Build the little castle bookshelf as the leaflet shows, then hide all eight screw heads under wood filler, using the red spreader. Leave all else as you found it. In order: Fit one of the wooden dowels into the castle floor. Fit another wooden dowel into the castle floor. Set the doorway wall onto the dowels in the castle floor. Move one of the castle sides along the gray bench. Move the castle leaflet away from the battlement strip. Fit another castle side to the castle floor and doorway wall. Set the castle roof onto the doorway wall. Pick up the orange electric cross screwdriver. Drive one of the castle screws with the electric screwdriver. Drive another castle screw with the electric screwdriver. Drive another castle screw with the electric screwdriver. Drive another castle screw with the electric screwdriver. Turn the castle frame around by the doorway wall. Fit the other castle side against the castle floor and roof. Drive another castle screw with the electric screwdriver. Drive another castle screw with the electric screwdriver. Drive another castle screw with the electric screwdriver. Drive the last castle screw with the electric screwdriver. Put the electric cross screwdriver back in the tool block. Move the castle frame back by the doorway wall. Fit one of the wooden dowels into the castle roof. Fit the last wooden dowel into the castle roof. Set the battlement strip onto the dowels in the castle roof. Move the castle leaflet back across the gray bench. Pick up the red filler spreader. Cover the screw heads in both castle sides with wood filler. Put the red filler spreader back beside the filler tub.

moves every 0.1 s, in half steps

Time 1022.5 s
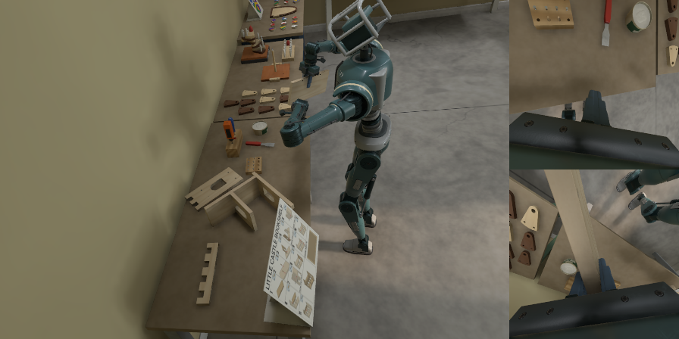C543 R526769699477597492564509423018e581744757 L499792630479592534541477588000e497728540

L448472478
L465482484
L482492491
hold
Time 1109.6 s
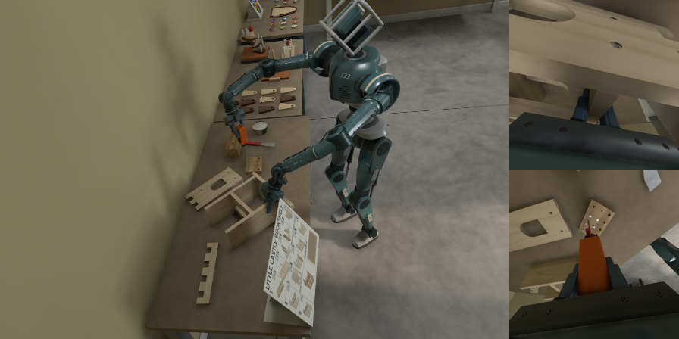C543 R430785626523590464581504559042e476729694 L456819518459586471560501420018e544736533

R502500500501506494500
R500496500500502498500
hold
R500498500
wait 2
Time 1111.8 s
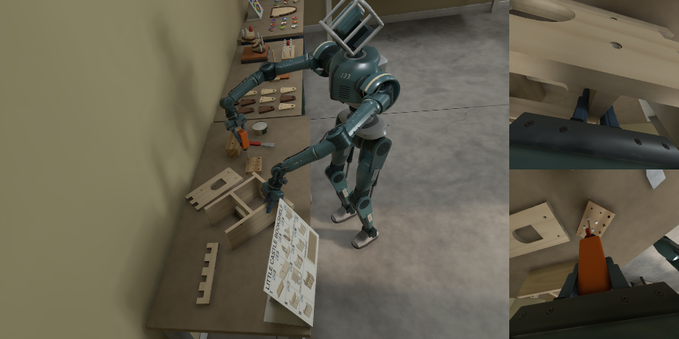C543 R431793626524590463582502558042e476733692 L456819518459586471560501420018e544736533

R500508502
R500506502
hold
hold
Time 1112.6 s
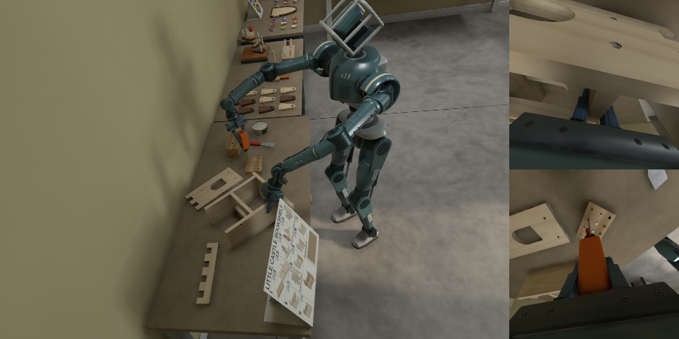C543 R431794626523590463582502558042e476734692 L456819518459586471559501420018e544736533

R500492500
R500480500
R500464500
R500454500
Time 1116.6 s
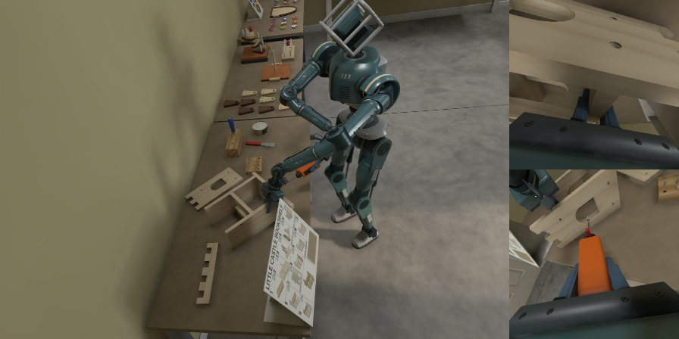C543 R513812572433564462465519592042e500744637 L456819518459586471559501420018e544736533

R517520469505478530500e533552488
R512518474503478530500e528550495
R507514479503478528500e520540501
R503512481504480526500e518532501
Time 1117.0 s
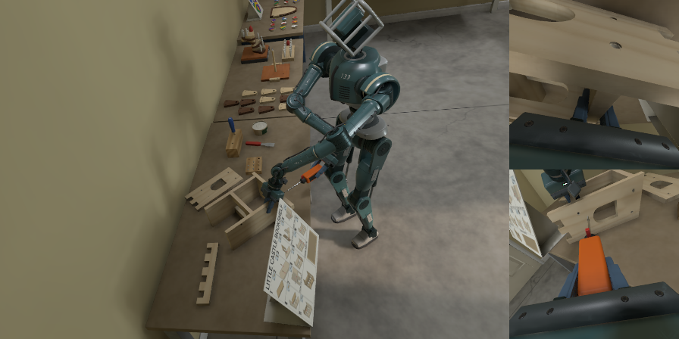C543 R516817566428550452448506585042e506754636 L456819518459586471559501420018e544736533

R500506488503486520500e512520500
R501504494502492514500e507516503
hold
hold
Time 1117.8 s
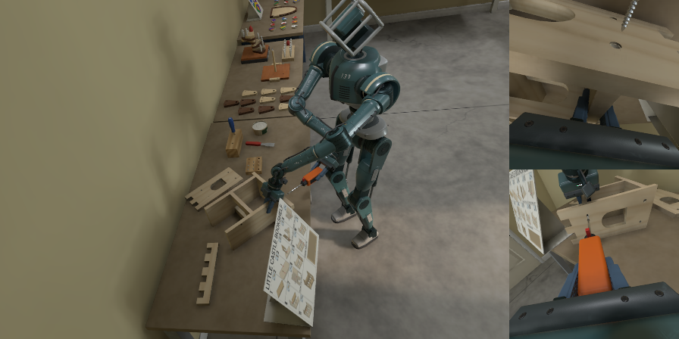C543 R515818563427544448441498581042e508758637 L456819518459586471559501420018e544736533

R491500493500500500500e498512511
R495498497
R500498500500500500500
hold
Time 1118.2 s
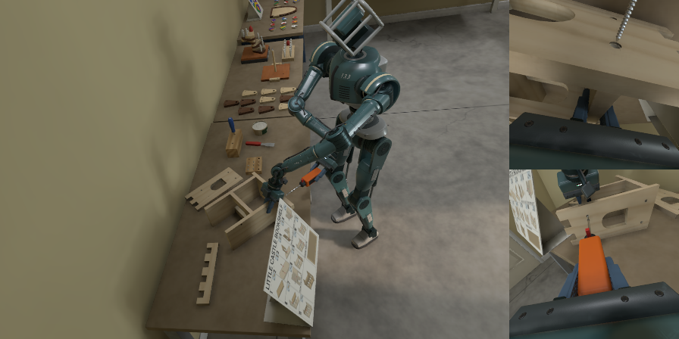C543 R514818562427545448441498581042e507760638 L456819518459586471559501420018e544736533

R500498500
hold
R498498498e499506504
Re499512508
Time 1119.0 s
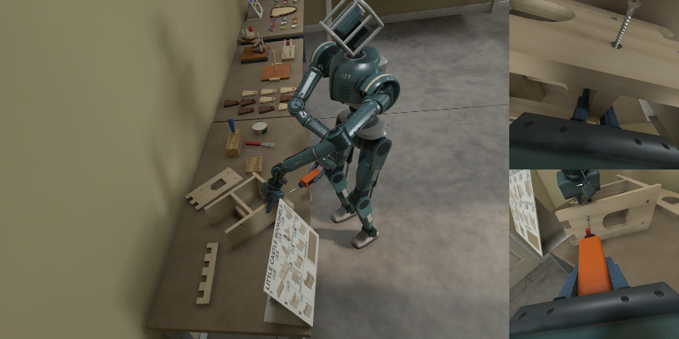C543 R512818561427545448441498581042e507763640 L456819518459586471559501420018e544736533

hold
hold
hold
R497498496
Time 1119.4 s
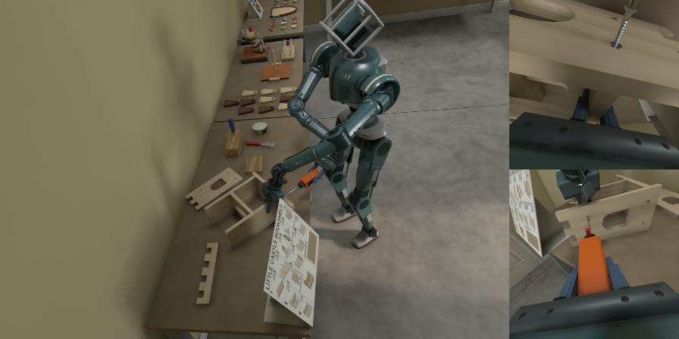C543 R511818561427545448441498581042e507764641 L456819518459586471559501420018e544736533

R493498493e501508508
R486498490e500514512 L502498502
R484498491e500512510
R486498490 L505500503
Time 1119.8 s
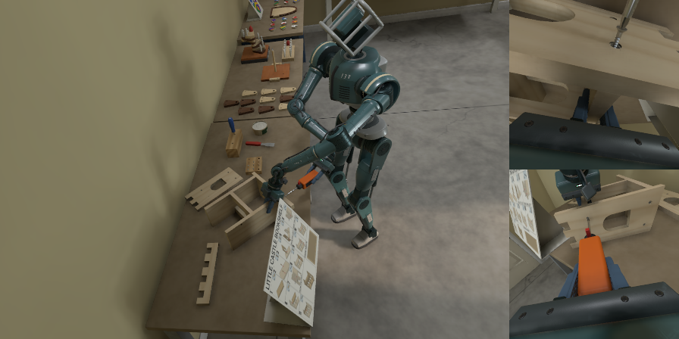C543 R509818559427545448441498581042e507766642 L456819518459586471559501420018e544736533

R486496492 L507502505
R485496492
R483496493
hold
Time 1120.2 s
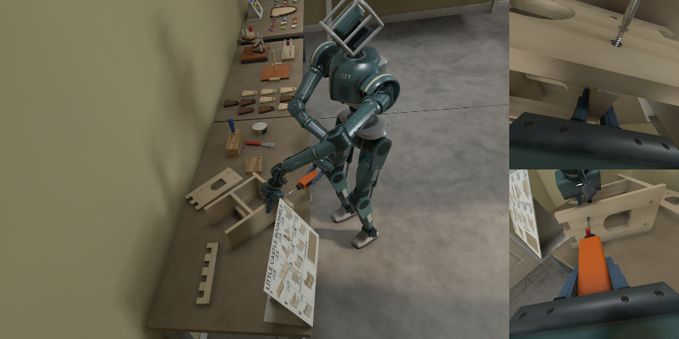C543 R509818558427545448441498581042e508766642 L455819518459586471560501420018e544736533

L510504509
R483496493
hold
hold
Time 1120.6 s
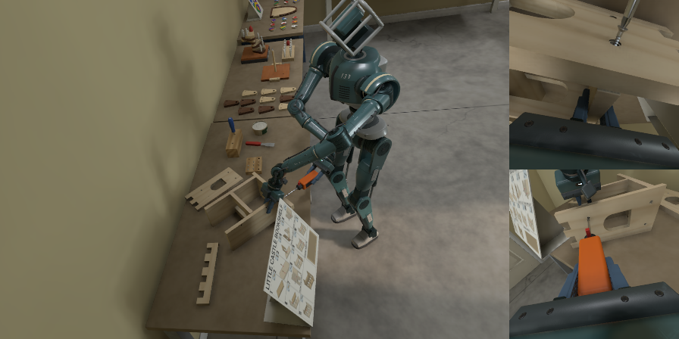C543 R509818558428545448441498581042e508766642 L456819517459586471560501420018e544736533

L508504511
hold
hold
R483498493
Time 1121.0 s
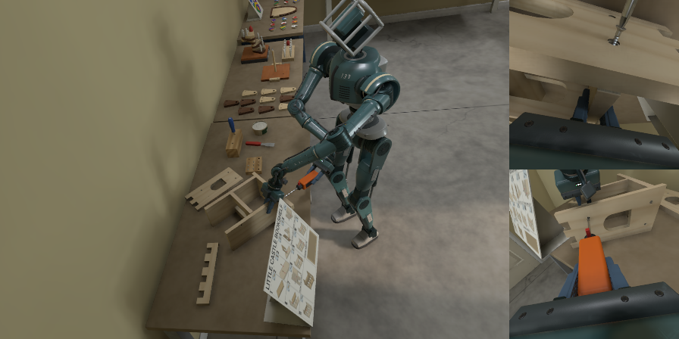C543 R509818558427545448441498581042e508766642 L456819517459586471559501420018e544736533

hold
hold
R483496493
hold
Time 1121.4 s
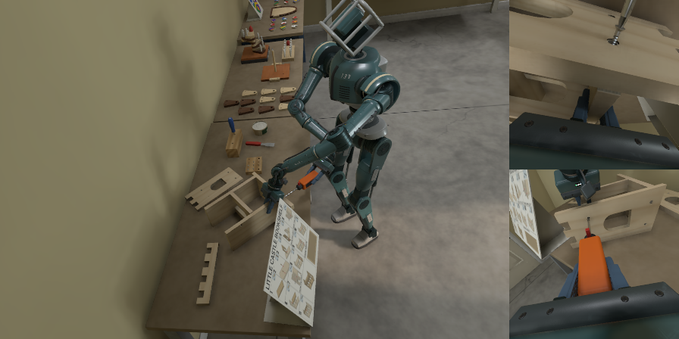C543 R509818558427545448441498581042e508766642 L456819517459586471559501420018e544736532

hold
hold
hold
hold
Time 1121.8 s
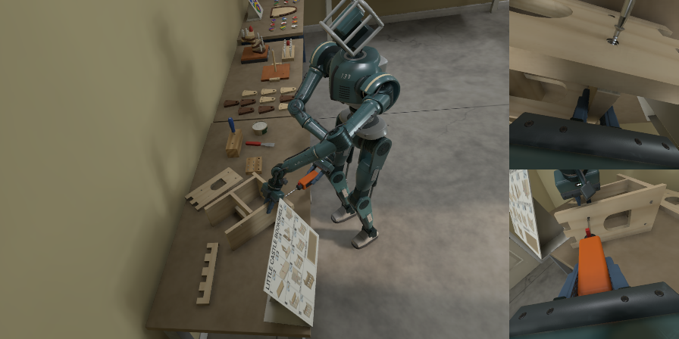C543 R509818558427545448441498581042e508766642 L456819517459586470559501420018e544736532

hold
hold
hold
hold
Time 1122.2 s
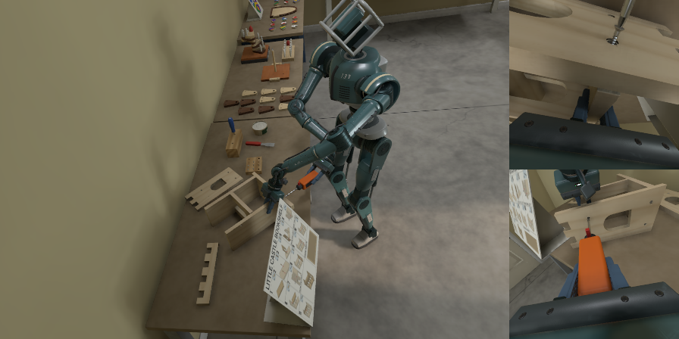C543 R509818558427545448441498581042e508766642 L456819517459586470559501420018e544736532

hold
hold
hold
hold
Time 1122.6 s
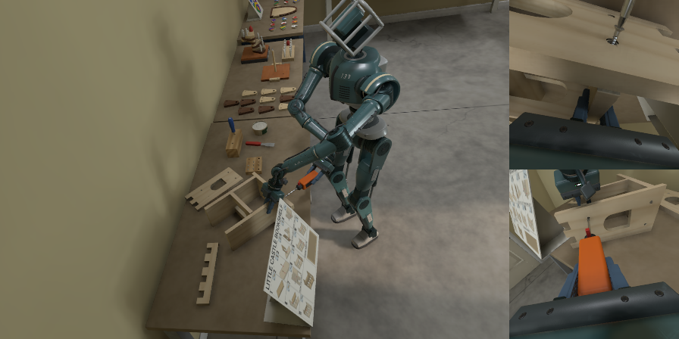C543 R509818558427545448441498581042e508766642 L456819517459586470559501420018e544736532

hold
hold
hold
hold
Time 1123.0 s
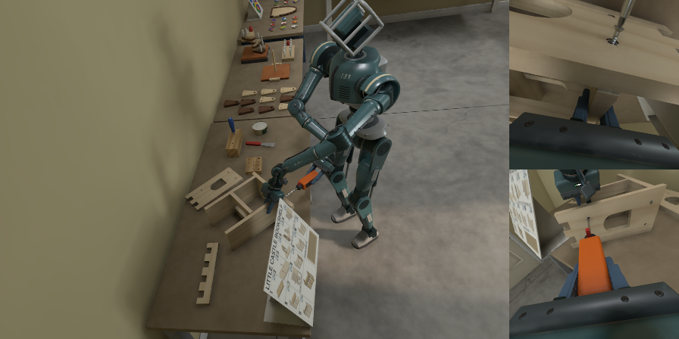C543 R509818558427545448441498581042e508766642 L456819517459586470559501420018e544736532

hold
hold
hold
hold
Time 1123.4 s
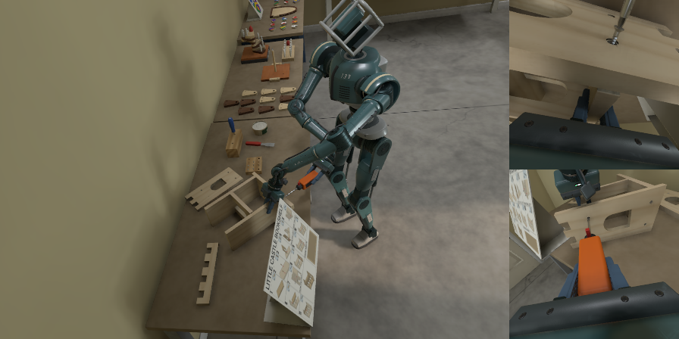C543 R509818558427545448441498581042e508766642 L456819517459586470559501420018e544736532

hold
hold
hold
hold
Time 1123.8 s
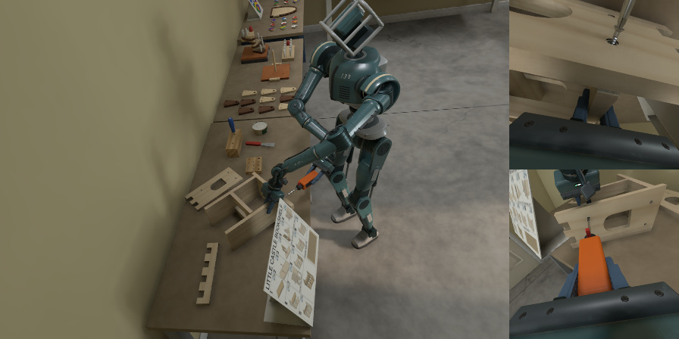C543 R509818558427545448441498581042e508766642 L456819517459586470559501420018e544736532

hold
R485498494 L506504513
R487498496
R492496499 L504502511
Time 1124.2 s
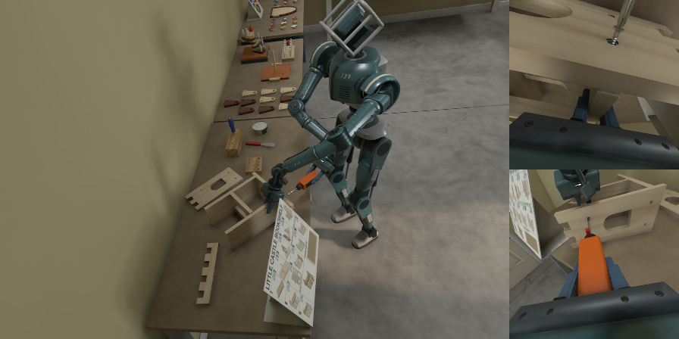C543 R509818558427545448441498581042e508766642 L456819517459586470559501420018e544736532

R496496503
hold
R496498501 L501500508
L503500506502502500500
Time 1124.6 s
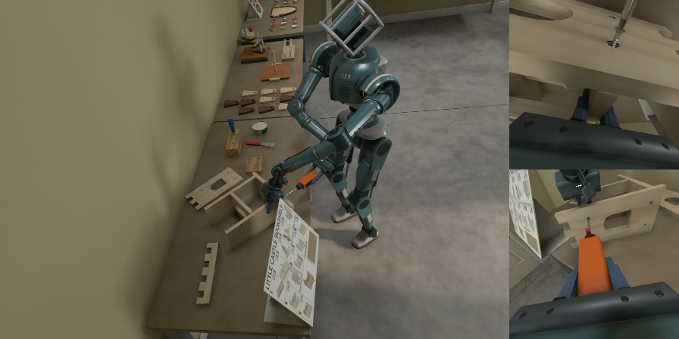C543 R509818558427545448441498581042e507766643 L456819517459586470560501420018e544736532

R494498499
hold
L505500503500502498500
hold
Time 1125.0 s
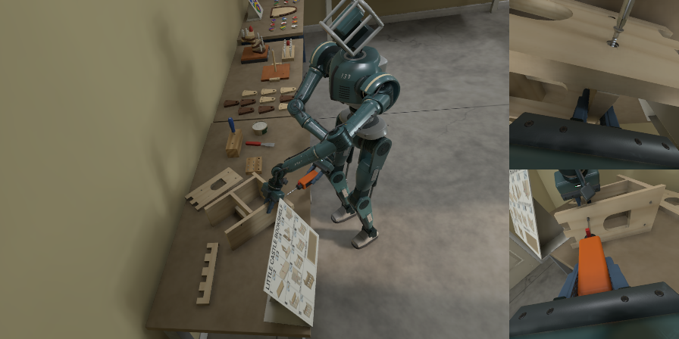C543 R509818559427545448441498581042e507766643 L456819517459586471559501419018e545736532

hold
L505500505
hold
hold
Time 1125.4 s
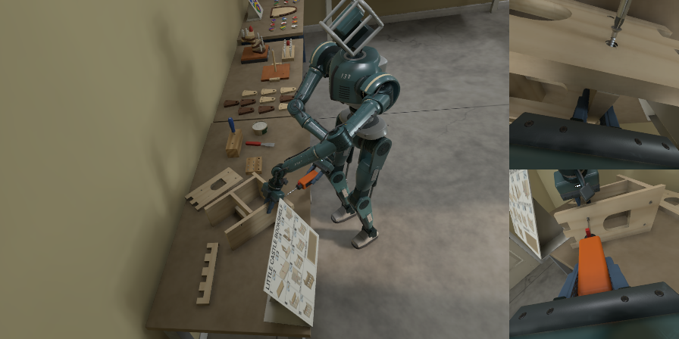C543 R509818559427545448441498581042e507766643 L456819517459586471559501419018e545736532

L503500508
hold
hold
R493498497 L503500508502500500500
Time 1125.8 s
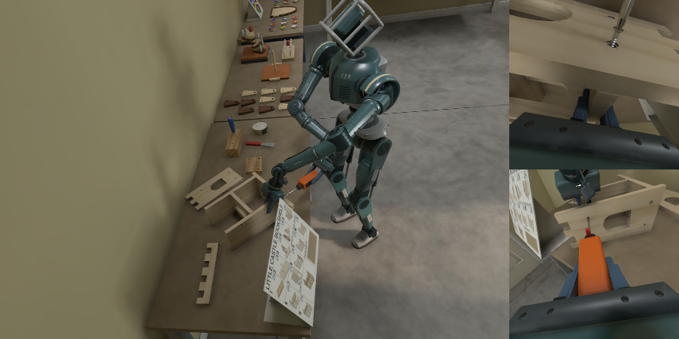C543 R509818558427545448441498581042e507766643 L456819517459586470559500419018e544736532

L501500508502498500500
L502502510
hold
L502502510500498500500
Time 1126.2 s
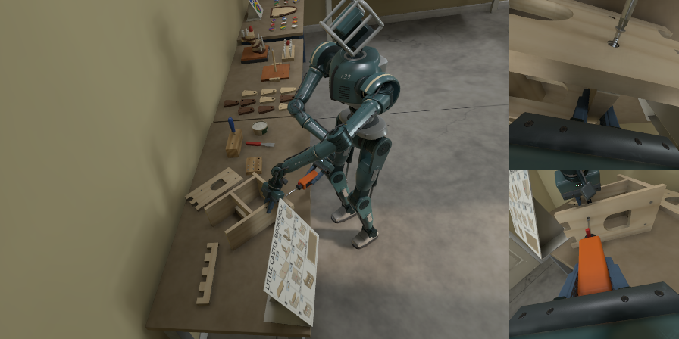C543 R509818558427545448441498581042e508766643 L456819517459586470559501420018e544736532

hold
L500500510
L500500510502498500500
L502500510
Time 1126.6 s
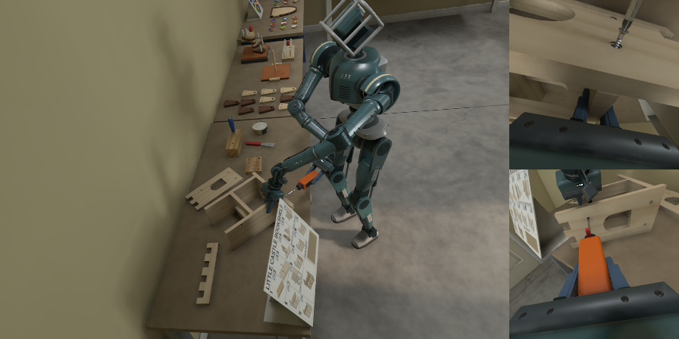C543 R509818558427545448441498581042e508766643 L456819518459586470560501420018e544736533

L503500506
L504500501500502500500
hold
L506500501500504500500
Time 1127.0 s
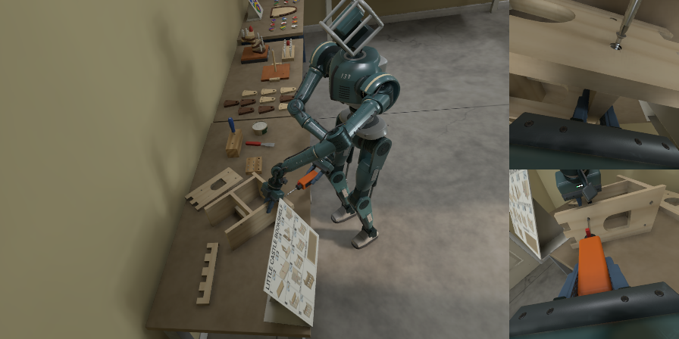C543 R509818558427545448441498581042e508766643 L456819518459586470560501420018e544736533

hold
L504500501
hold
hold
R496498501
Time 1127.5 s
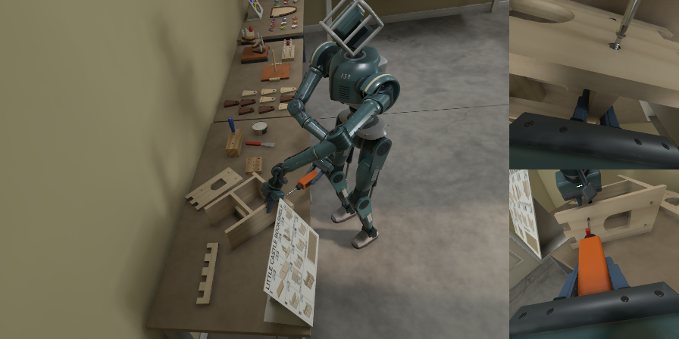C543 R509818558427545448441498581042e508766643 L456819518459586471559501419018e544736532

R498498500
hold
L505500503500500500500
R493498497
R489496494 L505502505
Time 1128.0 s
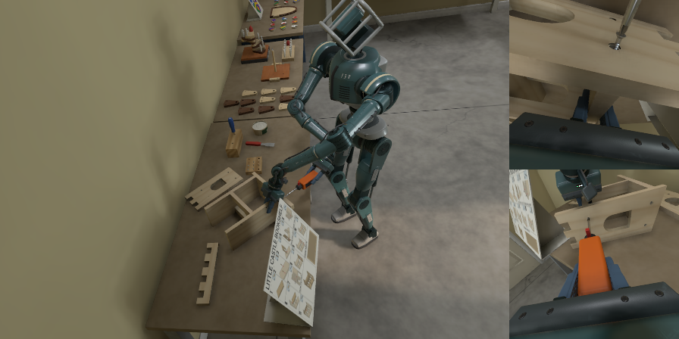C543 R509818558427545448441498581042e508766643 L456819518459586470559501420018e544736532

R487496494
R485498494
R485498494
L507502507
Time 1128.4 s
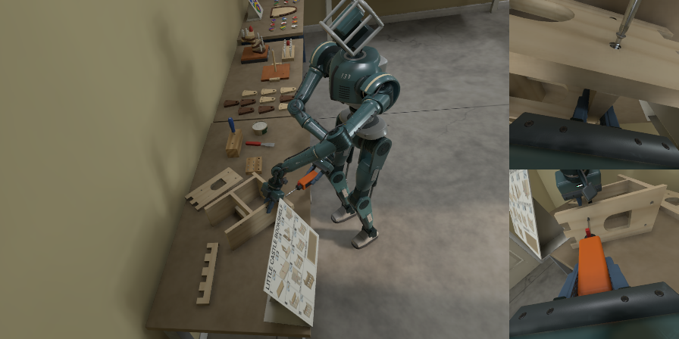C543 R509818558427545448441498581042e508766642 L456819518459586470559501420018e544736533

R487498494
R487498494
hold
R487498494
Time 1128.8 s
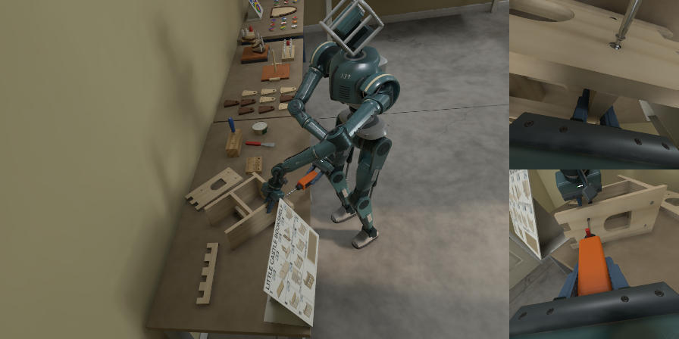C543 R508818558427545448441498581042e508766642 L456819518459586470560501420018e544736532

hold
R487498494
hold
hold
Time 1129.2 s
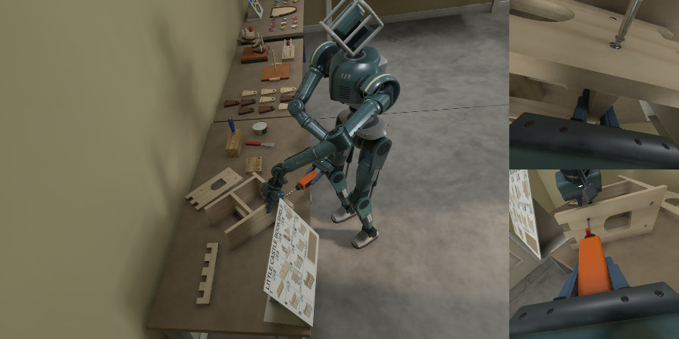C543 R508818558427545448441498581042e508766642 L456819518459586470559501420018e544736532

hold
R487498496
hold
hold
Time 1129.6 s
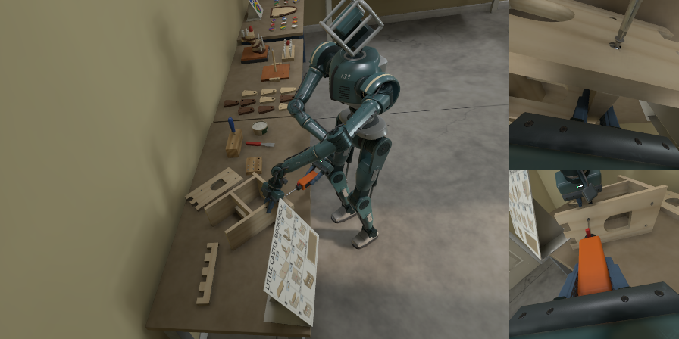C543 R508818558427545448441498581042e508766642 L456819518459586470560501420018e544736532

hold
R487498496
R487498494
hold
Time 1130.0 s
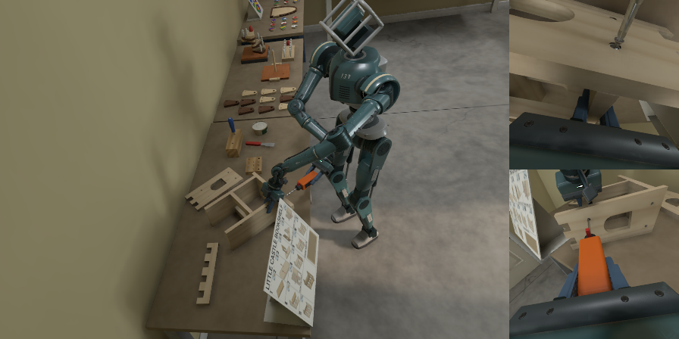C543 R508818557427545448441498581042e508766642 L456819518459586470559501420018e544736532

hold
hold
R487498494
hold
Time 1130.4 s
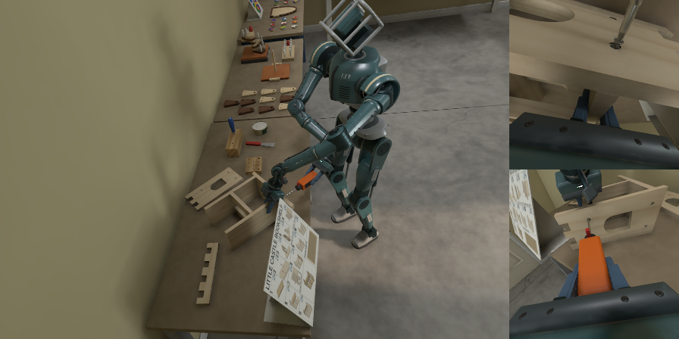C543 R508818557427545448441498581042e508766642 L456819518459586470559501420018e544736532

hold
hold
hold
hold
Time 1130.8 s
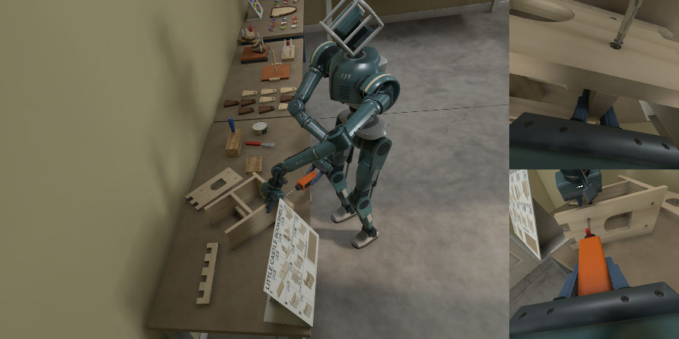C543 R508818557427545448441498581042e508766642 L456819518459586470560501420018e544736532

R487498496
hold
hold
hold
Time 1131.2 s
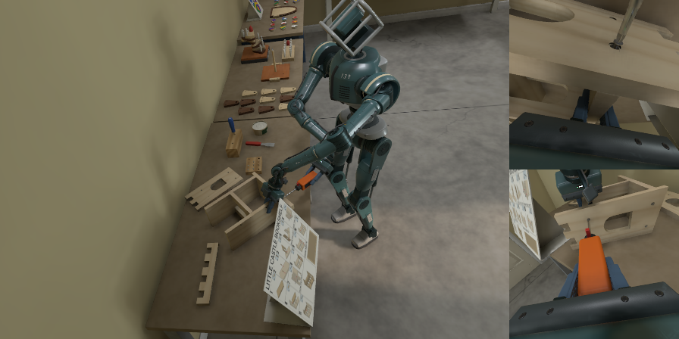C543 R508818557427545448441498581042e508766642 L456819518459586470560500420018e544736532

hold
hold
hold
R487498494
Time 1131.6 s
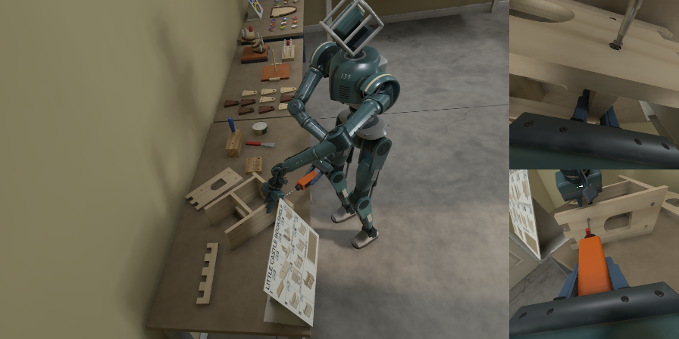C543 R508818557427545448441498581042e508766642 L456819518459586470559501420018e544736532

hold
hold
R485498494
hold
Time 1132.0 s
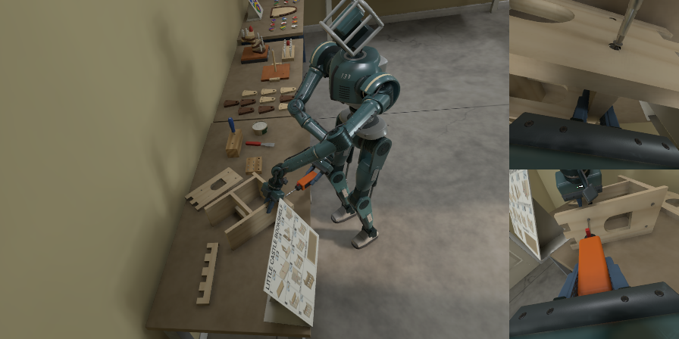C543 R508818557427545448441497581042e508766642 L456819518459586470559501420018e544736532

hold
R485498494
hold
R485498494
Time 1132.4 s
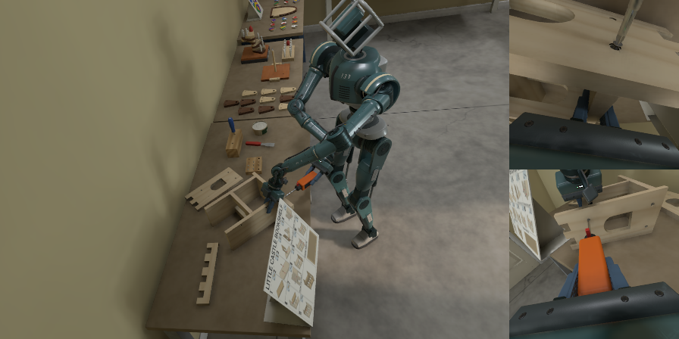C543 R507818557427545448441498581042e508766642 L456819518459586470559500420018e544736532

hold
R485498494
hold
R485498494
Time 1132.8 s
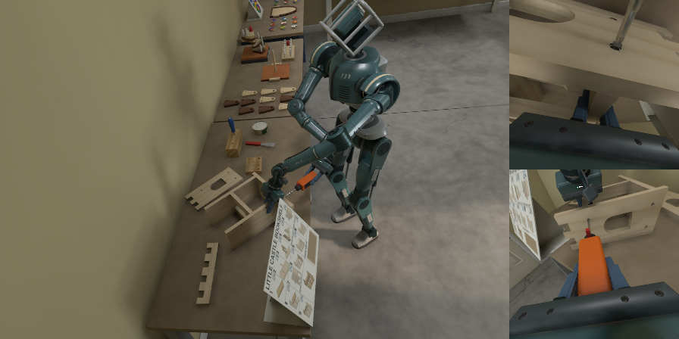C543 R507818557427545448441498581042e508766642 L456819518459586470559500420018e544736532

hold
R485498494
hold
hold
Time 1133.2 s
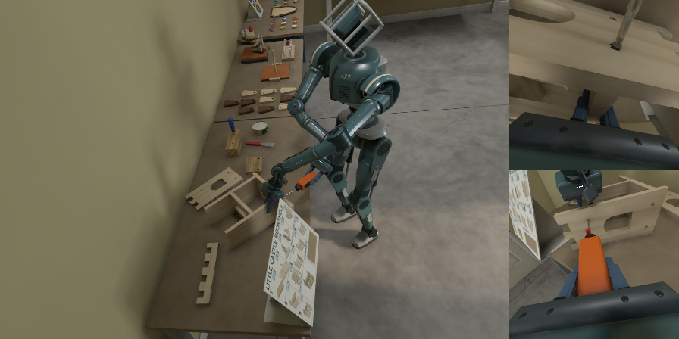C543 R507818557427545448441498581042e508766642 L456819518459586470559500420018e544736533

R485498494
hold
hold
R485498494
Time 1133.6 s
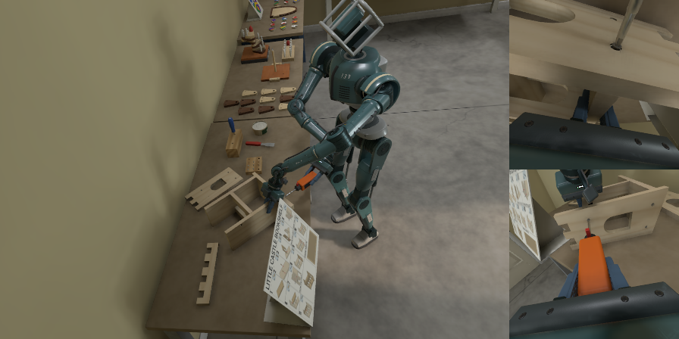C543 R507818557427545448441498581042e508766642 L456819518459586470559500420018e544736533

hold
R485498494
hold
R485498494
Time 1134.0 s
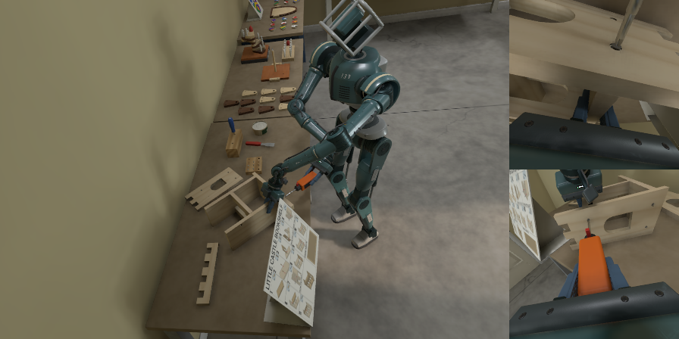C543 R507818557427545448441498581042e508766642 L456819518459586470559500420018e544736533

hold
R485498494
hold
R485498494
